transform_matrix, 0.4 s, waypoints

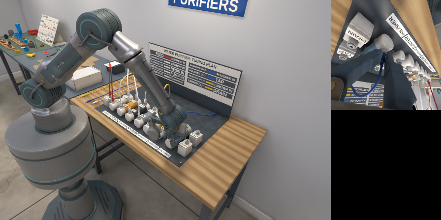R 475 -308 86, 29 45 -84, -73 67 10, 10. Base. Camera 56 -875 727, 46 68 -57, 84 -54 4
matrix: -0.615 -0.732 0.293 0.475 -0.588 0.674 0.447 -0.308 -0.525 0.103 -0.845 0.086; gripper: 0.010
base: 0.000 0.000 0.000

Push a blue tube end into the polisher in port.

matrix: -0.609 -0.737 0.293 0.475 -0.590 0.668 0.453 -0.307 -0.530 0.103 -0.842 0.090; gripper: 0.030
